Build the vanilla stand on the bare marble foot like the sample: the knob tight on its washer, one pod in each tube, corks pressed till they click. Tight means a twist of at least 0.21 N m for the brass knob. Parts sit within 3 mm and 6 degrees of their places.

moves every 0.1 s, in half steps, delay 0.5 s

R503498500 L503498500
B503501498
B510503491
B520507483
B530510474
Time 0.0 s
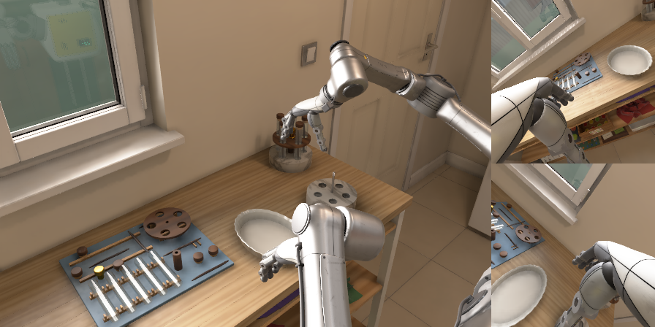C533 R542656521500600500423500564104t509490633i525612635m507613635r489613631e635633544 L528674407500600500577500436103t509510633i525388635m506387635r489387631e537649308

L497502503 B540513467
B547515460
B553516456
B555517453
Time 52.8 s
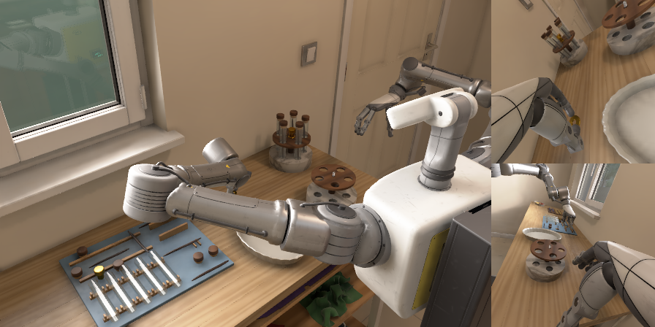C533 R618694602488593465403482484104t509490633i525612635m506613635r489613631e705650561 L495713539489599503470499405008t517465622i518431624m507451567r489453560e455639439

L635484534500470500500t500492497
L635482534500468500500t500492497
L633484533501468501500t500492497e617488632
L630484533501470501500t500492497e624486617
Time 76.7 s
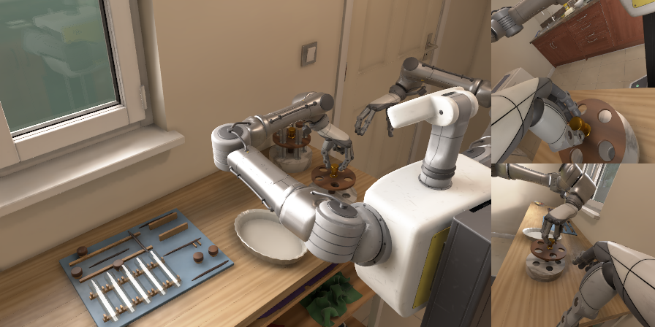C533 R619694602488593465403482484104t509490633i525612635m506613635r489613631e705649561 L576702562499600499400499499023t515471634i526432635m507431635r489453560e491649502

L499500499503394500500m500499500
L499498499503388500500r500501506
L501498499503384500500i499499500r500501506
L501496499501382501500r500501505
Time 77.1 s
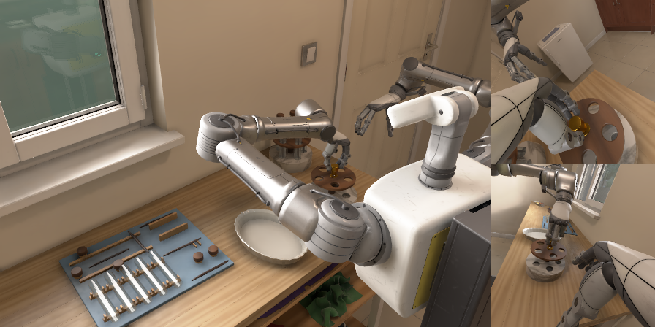C533 R619694601488593465403482484104t509490633i525612635m506613635r489613631e705650561 L576702562499600499423499436028t515473633i526429635m507428635r489453560e485639495

L500496500503382503500r500502504e591488559
L499496499501382504500r500501502e602476556
L497498497501382504500e615436546
L499496496500388506500e625400530
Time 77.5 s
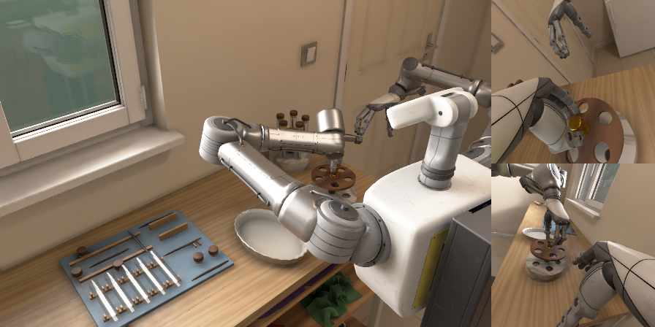C533 R618694602488593465403482484104t509490633i525612635m506613635r489613631e705650561 L576703561501600498490499401029t515473634i526427635m507427635r489455567e490643501

L497494497500396506500e622402519
L499494496500414503500e600430509
L497494497500438503500e572456504
L497496497500464503500e547476501
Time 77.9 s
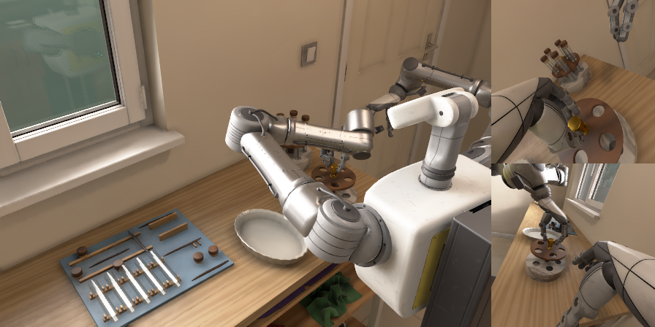C533 R618695602488593465403482484104t509490633i525612635m506613635r489613631e705650561 L576703562502600499566498425029t515473634i525427635m507427635r489457571e509637511

hold
hold
hold
Lt500501500i500499500
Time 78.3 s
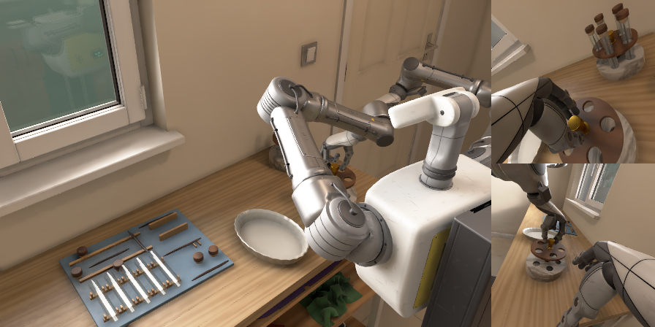C533 R619695602488593465403482484104t509490633i525612635m506613635r489613631e705650561 L575703562501600500597499476029t515473634i525427635m507427635r489457571e528621513

Lt500497500i500503500m500503500
Lm500504500
L499498499500504500500m500504500
L500498497500516500500t500502500i500504500m500504500
L500498497501534499500m500504500
L499498499501562499500i500504500m500504500
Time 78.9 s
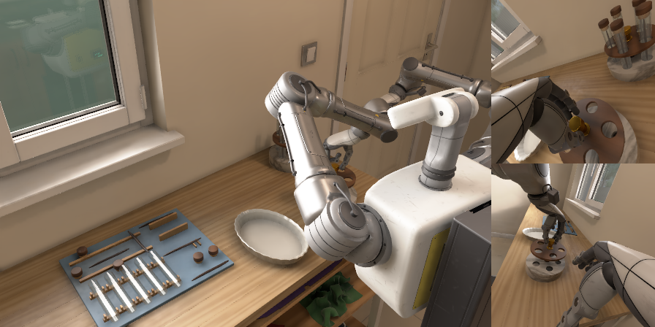C533 R618694602488593465403482484104t509490633i525612635m506613635r489613631e705650561 L575703562500600500598500482030t515473634i525426635m507427635r489457571e531620513

L499498499501588499500i500504500m500499500
L500498497500604500500i500504500e418498472
L501498496500608500500i500502500
L501498496501610499500t500495499m500504499e404510461
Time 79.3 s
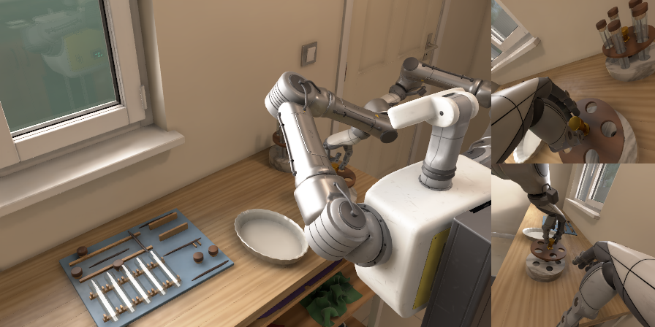C533 R619695602488593465403482484104t509490633i525612635m506613635r489613631e705650561 L576703562500600499597500475024t515472634i525431635m507431635r489457571e529620512

L501498496500610497500t501490498i499504498m500507498r500500497
L500498494500610497500t501486497i499506497m500508497
L499500496500610497500t501488498r500500497e418522455
L499498496500610497500t500489498i499507498m500507498r500500497
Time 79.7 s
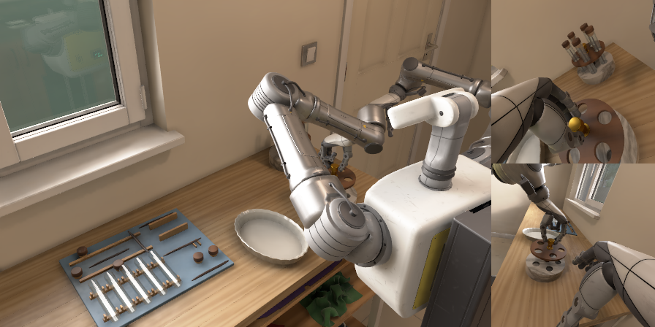C533 R618694602488593465403482484104t509490633i525612635m506613635r489613631e705650561 L575703562499600499564500423024t515473634i526434636m507431635r489457571e514619507

L500500494500606497500t500489497r500500497e481470470
L499500496500588497500t500489497m500508497r500500497e520438483
L499498499500568497500t500490497r500499497e542432494
L500498500500554497500t500490498r500499497e520482506
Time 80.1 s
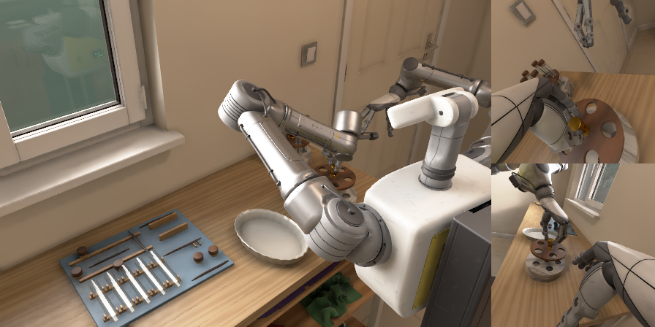C533 R618695602488593465403482484104t509490633i525612635m506613635r489613631e705650561 L576703562499600499491499400020t515470633i526434635m507433635r489457569e496622498

L500498500500554497500t500489497m499508497r500499497e479558516
L499498499500568500500t500488497m499506498e448640527
L497498497500584500500t501487497i499505499r500499498e459670536
L497498497499592499500t500487497
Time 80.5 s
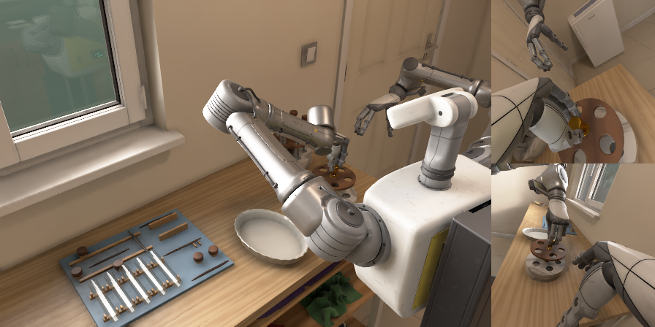C533 R618694602488593465403482484104t509490633i525612635m506613635r489613631e705650561 L576703562499600500430499429019t515469633i526434635m507433635r489457565e497612494

L500498497497592500500t500488497i499507498r500498499
L500498497497580500500t500489497m500507497
L500498497497560500500t500489497
L500498497499536499500t500488497
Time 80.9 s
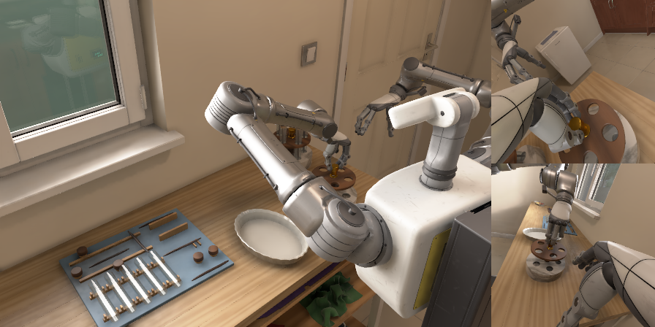C533 R618694601488593465403482484104t509490633i525612635m506613635r489613631e705650561 L576703562499600501406499466019t515470634i526435635m506434635r489455562e490632498

Lt500488497
Lt500488497
Lt500488497
Lt500493498i499504498m500504498
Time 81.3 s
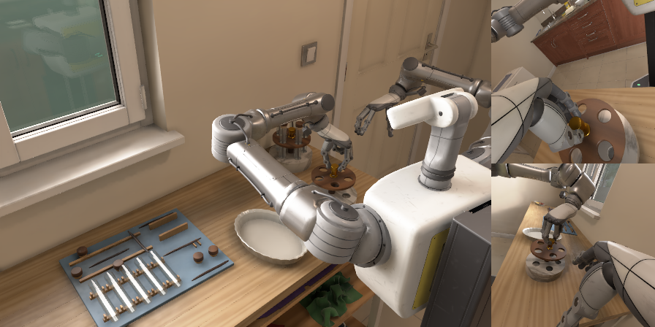C533 R619695602488593465403482484104t509490633i525612635m506613635r489613631e705650561 L576703561500600500403500524019t515470634i526434635m507434635r489453560e496647505

L497498497500498503500t500497499i499502499m500502499
L497498497500492500500t500499500i500500501m500500501
L497498497500470500500t500501500i500499500m500499500e482486487
L497498497500442500500
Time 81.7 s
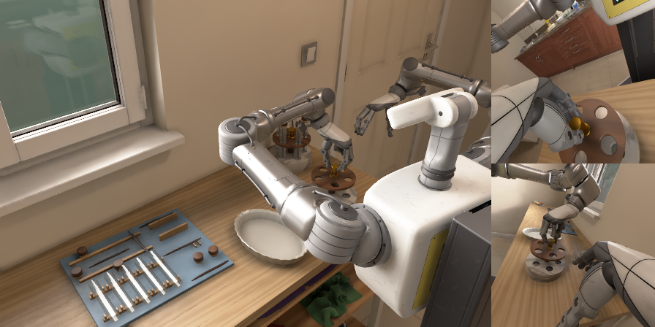C533 R618694602488593465403482484104t509490633i525612635m506613635r489613631e705650561 L576703561501600500406501534019t515470634i526434635m507434635r489453560e498648506

L497498497501420501500t500501500i500499499m500499499e456446459
L499498499501408501500t500501500i500499500m500499500e467422459
L499498499501408499500t500502500i500497500m500498500e494386463
L501498499501424499500t500501500e530364473
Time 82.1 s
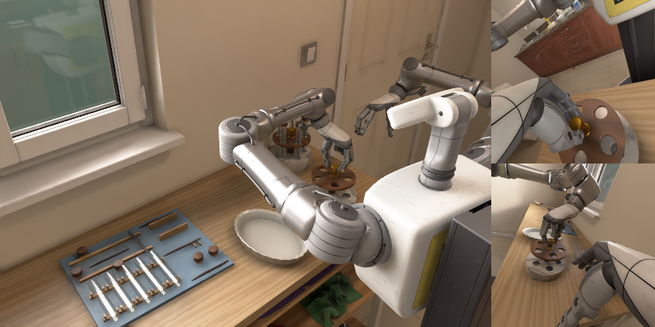C533 R619695602488593465403482484104t509490633i525612635m506613635r489613631e705650561 L576703561500600500405500530022t515471634i526433636m507433636r489453560e496647505

L500498497501438499500e559360480
L499496499501446499500t500499500i500499500m500498500r500501502
L497496494501448499500i500497500m500497500r500502505
L499500490500436500500r500501506
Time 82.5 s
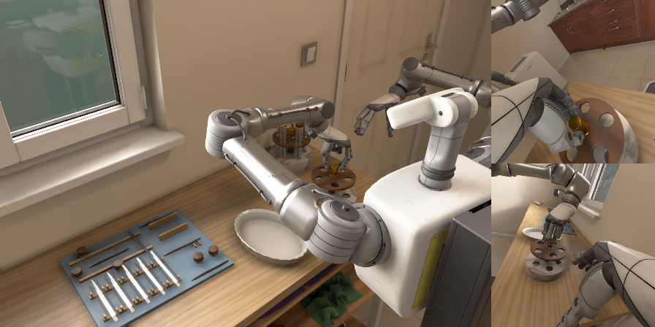C533 R618694602488593465403482484104t509490633i525612635m506613635r489613631e705650561 L576703562499600499403499474025t515472634i526431635m507431635r489453560e490630497

L497502494500416500500r500501506e469562514
L497498500503400500500r500501505
L501496501503390500500t500500501r500502504e538520538
L504496499503386500500r500501503
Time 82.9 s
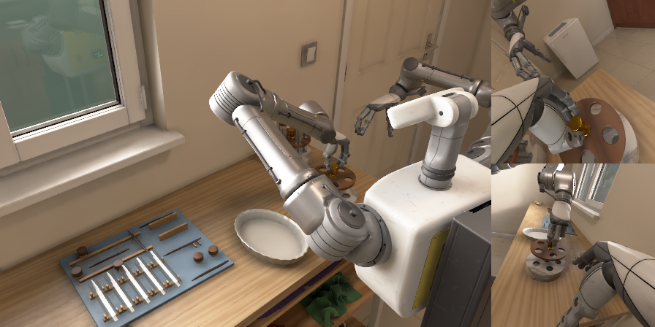C533 R619694602488593465403481484104t509490633i525612635m506613635r489613631e705650561 L576702562499600499427499432028t515472634i526428635m507428635r489454562e499609493

L504496499501384501500e595482549
L500500497500382503500
L497498497500382503500e616484544
L499498496500386503500
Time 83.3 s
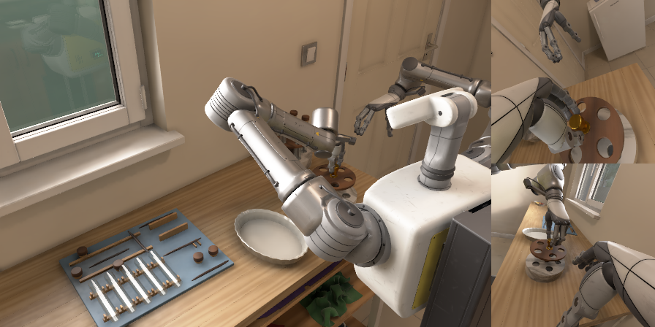C533 R618694602489593465403482484104t509490633i525612635m506613635r489613631e705650561 L575703562500600499474499403029t515472634i526426635m507427635r489456569e497618497

L499498496499394504500
L500498494497410503500t500499499e581510526
L500498494499432501500
L500498494499456501500
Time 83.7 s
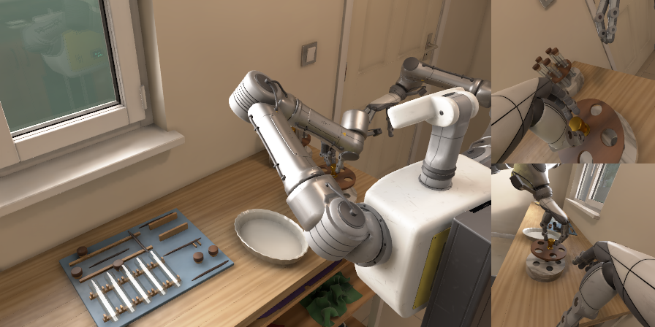C533 R619694602488593465403482484104t509490633i525612635m506613635r489613631e705650561 L575703562501600500553499415030t515472635i526426635m507426635r489456571e516614506

hold
Lt500498500
hold
L500498497500500500500
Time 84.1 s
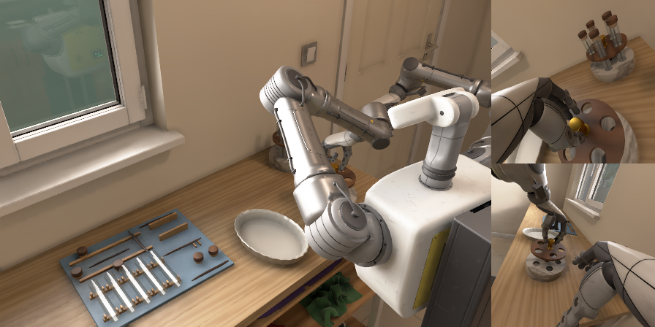C533 R619695602488593465403482484104t509490633i525612635m506613635r489613631e705650561 L575703562500600501596500474030t515473634i526426635m507426635r489456571e531615511

hold
Lt500499500i499501500m500502500
Lt500501500i499505500m500505500
L500498497m500505500
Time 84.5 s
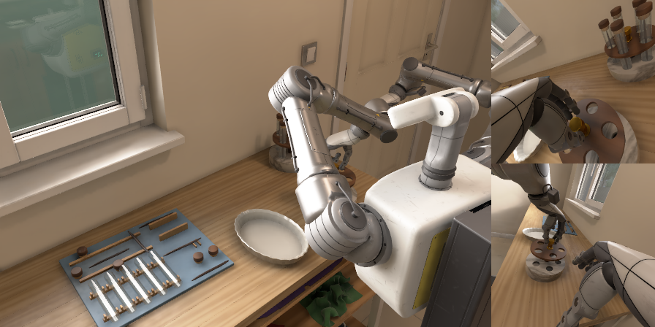C533 R619694602488593465403482484104t509490633i525612635m506613635r489613631e705650561 L575703562500600500598500482029t515472634i526426635m507426635r489456571e533616512

Li500505500m500505500
L501498496500504500500i500505500m500505500
L501498496500514500500i500505500m500505500
L500498497500530500500i500505500m500501500
L500500497500560500500t500496499i500502499m500503498
L501500499501586499500t501491498i499503498m500504497r500500498e439494482
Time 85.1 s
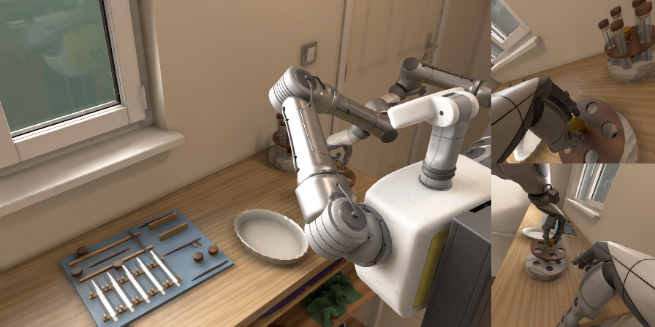C533 R618695602488593465403482484104t509490633i525612635m506613635r489613631e705650561 L575703562500600500598500482025t515473634i525431635m507432635r489456571e534616512

L500500497501602499500t501486497i499506498m500507497r500500497
L501498496500608497500t501487497i499507498r500500497
L501498496499610499500t501487497m500507497r500500497e399514465
L501498496501610499500t501488497m499508497r500500497
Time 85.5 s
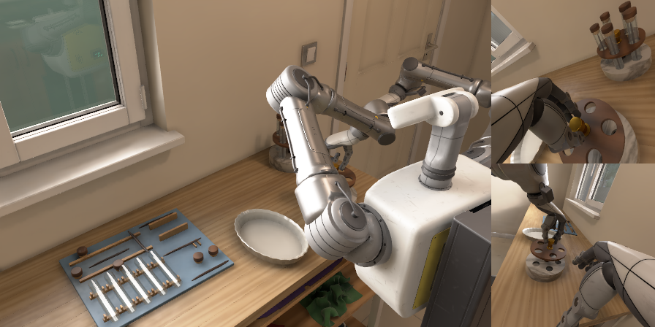C533 R618695602488593465403482484104t509490633i525612635m506613635r489613631e705650561 L575703562499600500592500461022t515472634i526434636m507434636r489456571e529615510

L501498496501610499500t500488497r500500497e406524458
L501498496500610497500t500488497r500500497
L501498496500608497500t500488497r500499497e445502462
L500500494497606497500t500488497r500499497
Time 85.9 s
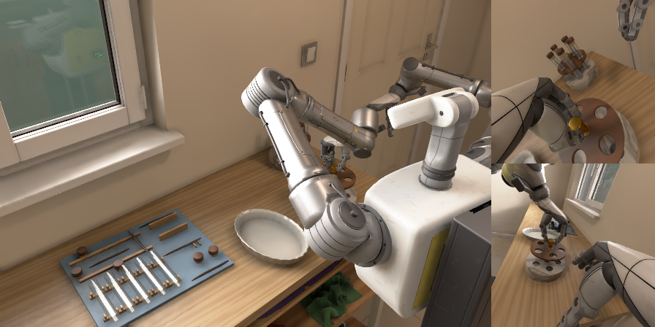C533 R618694602488593465403482484104t509490633i525612635m506613635r489613631e705650561 L575703562499600499540500409019t515470634i526434635m507434635r489456568e511615504

L500498494497584497500t500488497
L501498496499560496500t500489497i498508497r500499498
L499498499500544497500t500489497
L499498499501538499500t500488497i499507498r499499499e524486507
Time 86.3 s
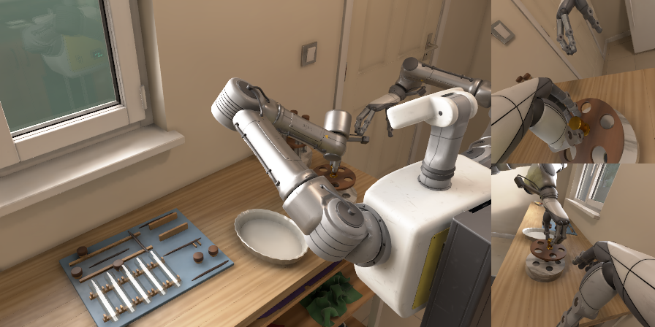C533 R618694602488593465403482484104t509490633i525612635m506613635r489613631e705650561 L576703562499600500456500410019t515469634i526434635m506434635r489456563e496617496

L500498497500538500500t500488497r499499499
L500498497500552500500t500487497e421640523
L499498496499572501500t500487497m501506498e428676533
L496498496499586499500t500486496i499505498
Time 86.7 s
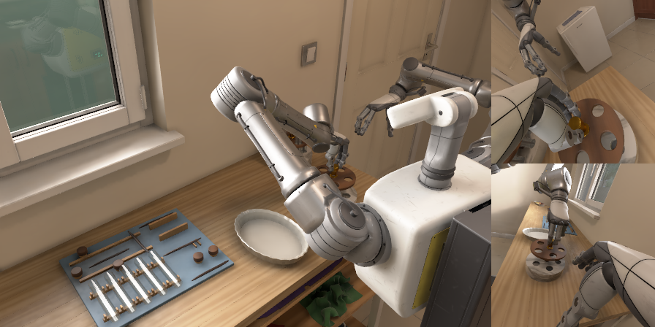C533 R619695602488593465403482484104t509490633i525612635m506613635r489613631e705650561 L576703562500600500422500438019t515470634i525434635m506435635r489455561e502606494

L499498496499592499500t499488497i498507498m500507497
L501498496499588499500t499489497e541580546
L501498496497568500500t499489497
L500498497499546501500t499488497
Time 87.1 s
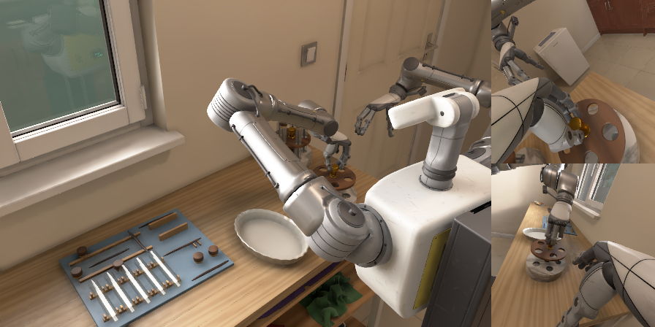C533 R618694602488593465403482484104t509490633i525612635m506613635r489613631e705650561 L576703562499600501406499467019t515470634i526435635m506435635r488454560e491626497

L499498496499522501500t499487497i499506498
Lt499487497
Lt499487497
Lt499487497
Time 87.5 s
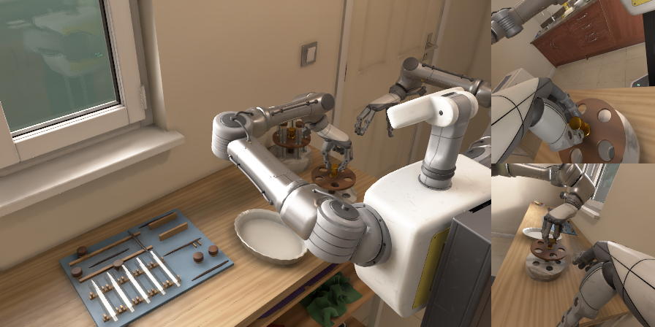C533 R619695602488593465403482484104t509490633i525612635m506613635r489613631e705650561 L576703561501600500403501525019t515470634i525435635m506435635r488454560e496644505

Lt499492498i499504499m500504498
L497498497500494500500t500498500i500501500m500501500
L496498499500480500500t500501500i500499500m500499500
L497498497501450501500e469472475
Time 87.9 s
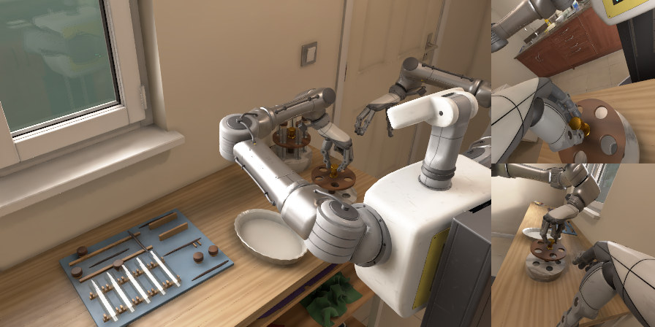C533 R618695602488593465403482484104t509490633i525612635m506613635r489613631e705650561 L576703561500600500406500534019t515470634i525435635m506435635r488454560e498645506

L499498499501424501500t500501500i500499500
L499498499501410499500t500501500m500500499e466424458
L497498500501406499500t499504500i500497500m500497500
L499498499503414500500i499497499m500496499
L500496497503428500500t500501500i499497499m500497500e542380477
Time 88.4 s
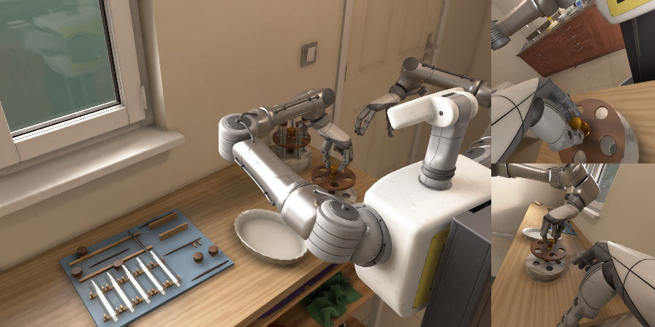C533 R619694602488593465403482484104t509490633i525612635m506613635r489613631e705650561 L576703561500600499403500525022t515471634i526433636m506433636r488454560e495643504

L500496494501440499500m500499500e528426486
L501498493500442497500t500498500i500497500m500498500r500502504e489506494
L500502494501432499500r501503507e458578506
L496500499503410500500i500499500r501502508
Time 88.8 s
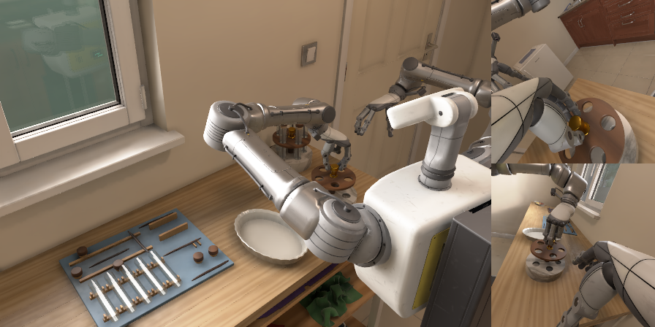C533 R618694602488593465403482484104t509490633i525612635m506613635r489613631e705650561 L575703562499600499407499463027t515474634i526430636m506430635r488454560e492623496

L497496500503390500500t500499500r500501506
L504496499503380500500r500500504
L506496497501378501500e582496556
L501498499501378501500r500500502
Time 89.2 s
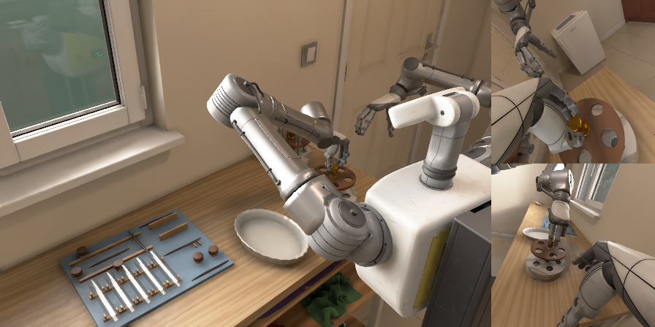C533 R619695602488593465403481484104t509490633i525612635m506613635r489613631e705650561 L576703561499600499432499427030t515473634i525427635m506428635r489455562e492620494

L497498497500378503500r500500501e611482553
L496500496500378503500e619474544
L499498496499380504500
L500498494497386503500e605490530
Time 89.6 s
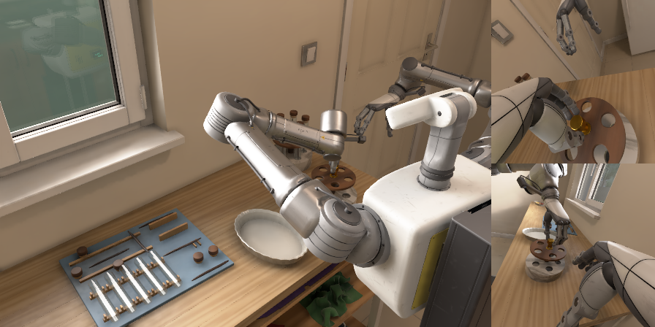C533 R618694602488593465403482484104t509490633i525612635m506613635r489613631e705650561 L575703562501600500502500400029t515472634i525426635m506427635r489457570e499626502

L501498493497402503500t500498500e598480518
L500496494499426501500e581470507
L500496494499452501500
L500496494499476501500
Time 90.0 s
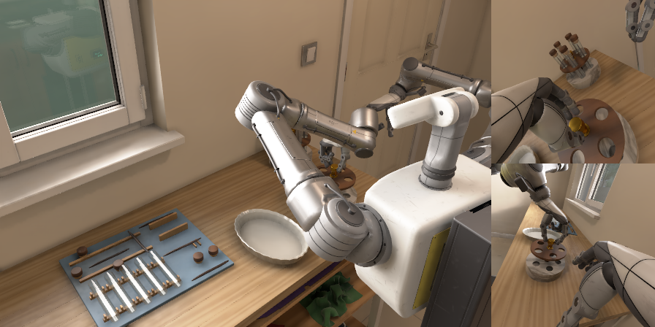C533 R618695602488593465403482484104t509490633i525612635m506613635r489613631e705650561 L575703562501600501583500445031t515474634i525426635m506427635r489457571e520622511

hold
hold
hold
hold
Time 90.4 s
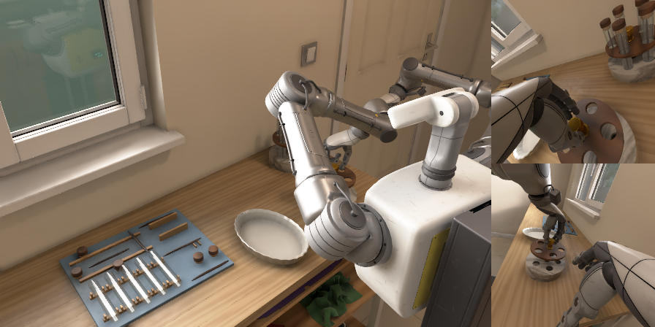C533 R619694602488593465403482484104t509490633i525612635m506613635r489613631e705650561 L575703562500600501600500497030t515472634i525426635m506427635r489457571e534618513

hold
L501498496500502500500i500504500m501504500
hold
L500498497500504500500i500504500m500504500
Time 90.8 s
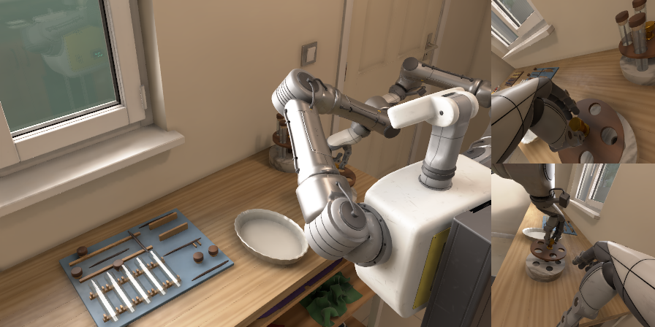C533 R619695602488593465403482484104t509490633i525612635m506613635r489613631e705650561 L575703562500600500600500500029t515472634i525426635m506427635r489457571e535618513

L500498497500516500500i500504500m500505500
L499498496500534500500i500504500
L499500496501566499500i500504500m500499500e462488488
L499500499501594499500t500497500i500501500m500501500
L500498497500610500500t501491498i500502499m500503499r500500499
L500498497500614500500t501486497i499504498m500506498r500500497e406500470
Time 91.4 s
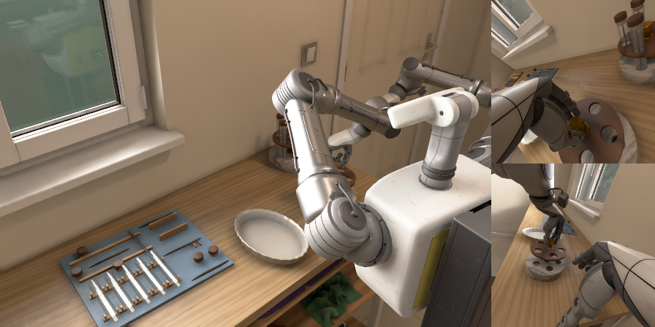C533 R619695602488593465403482484104t509490633i525612635m506613635r489613631e705650561 L575703562500600500600500495024t515472634i525431635m507431635r489457571e535618513

L500498497500614497500t501485496i499506498m499507497
L500498497500616497500t501485496i499507498m499508497r500500497e394518460
L500498497500616497500t501486496r500500497
L500498497500616497500t501486496r500500497e406524455
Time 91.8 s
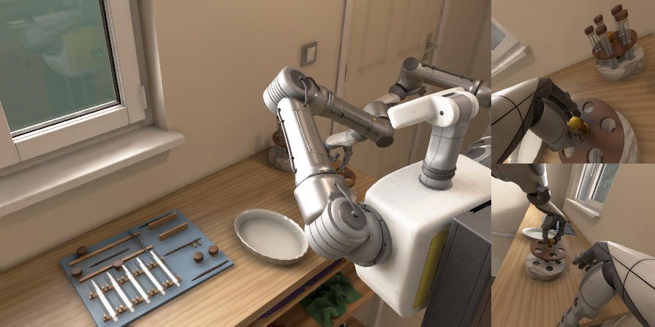C533 R618694602488593465403482484104t509490633i525612635m506613635r489613631e705650561 L575703562500600500586500448023t515471635i525433636m507432635r489457571e524615509

L500498497500616497500t501487496r500500497
L500498494500612497500t500487496r500499497e464484465
L499498496501588496500t500487496r500499497
L500498497500562497500t500487497r500499497e528448491
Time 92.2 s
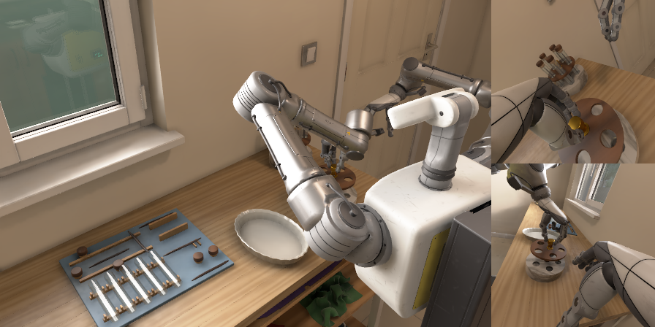C533 R618694602488593465403482484104t509490633i525612635m506613635r489613631e705650561 L576703562499600499521500402019t515469634i525433635m506433635r489457568e503618501

L500498497500546497500t500487497r500499498
L499498499501542499500t500487497r500499498e547452504
L500498500501544499500t500486496r500498499e501514510
L501498499501556501500t500486496e445610522
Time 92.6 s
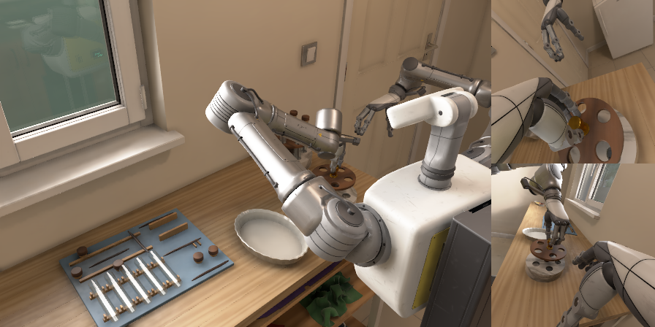C533 R618695602488593465403482484104t509490633i525612635m506613635r489613631e705650561 L576703562499600500445499416019t515469634i526433635m506433635r489456564e495615494

L500498497499572501500t500485496m501506498e422678530
L496498496497584500500t500484496i499504499
L499498496499592499500t500485496
L501498496500592500500t500486496i499507498
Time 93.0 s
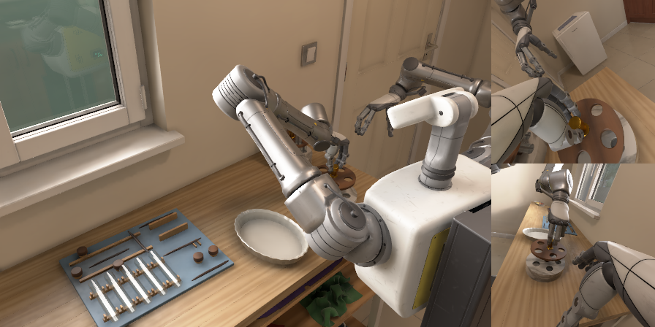C533 R619694601488593465403482484104t509490633i525612635m506613635r489613631e705650561 L576703562500600501418500443019t515470634i526434635m506434635r489454561e500608494

L500498497500576500500t500486497m499507497
L499498496499552501500t500486496i499506498e543532534
L499498496499526501500t500485496
Lt500485496
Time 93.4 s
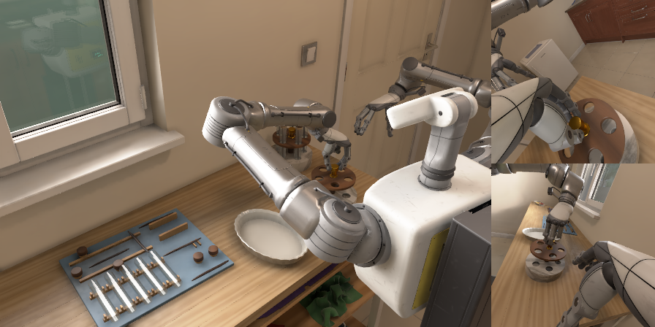C533 R618695602488593465403482484104t509490633i525612635m506613635r489613631e705650561 L576703562500600500400500495019t515469634i526434635m507433635r489453561e491638501

Lt500485496
Lt500485496
Lt500490497i499504499m500504498
L499498499500494500500t500497500i500501500m500501500
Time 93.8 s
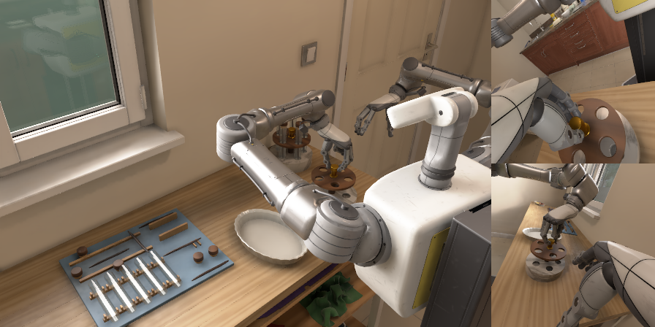C533 R618695602488593465403482484104t509490633i525612635m506613635r489613631e705650561 L576703561500600500406500533019t515470634i526434635m506434635r489453561e498646506

L497498497500482500500t500501500i500499500m500499500
L496498499500454500500e472476478
L497498500500426500500t500501500i500499500m500499500
L499498499500410500500i500499500
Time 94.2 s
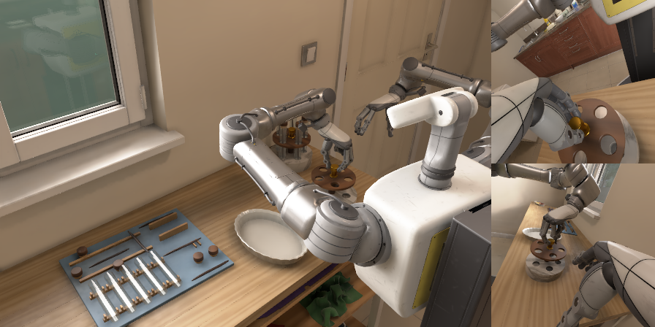C533 R618694602488593465403482484104t509490633i525612635m506613635r489613631e705650561 L576703561500600500406500534020t515470634i526434635m506434635r489453561e498646506

L497498497503406500500t500503500i500497500m500497500e481404459
L500498497503414500500e515374467
L500496497501426499500i499497499
L500496494501436499500t500499500m500498500r500501501e524430484
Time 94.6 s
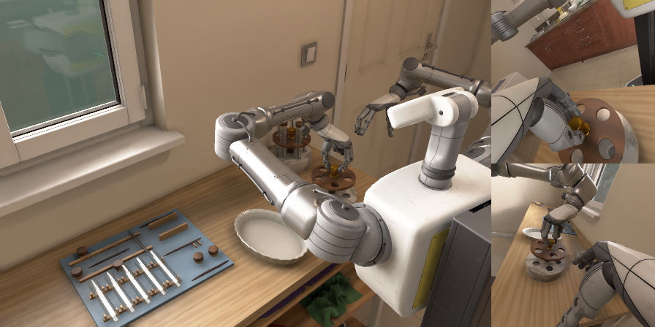C533 R619695602488593465403482484104t509490633i525612635m506613635r489613631e705650561 L576703562499600499400499497023t515472634i526432635m506432636r489453561e493641502

L499498493501438499500i500498500m500497500r500502505e484512493
L497500494501428499500r500501506e460578506
L496500499501406499500r500501506
L499498501503388500500r500501505
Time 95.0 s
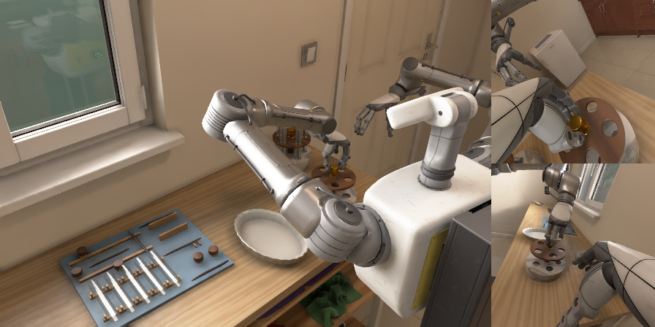C533 R619694602488593465403482484104t509490633i525612635m506613635r489613631e705650561 L576703562499600499415499448028t514474634i526429635m506429636r489453561e494618495

L503496500501380501500r500502504
L504498499501378501500r500501503e585494556
L500498497501376501500
L497500497500376503500e614480553
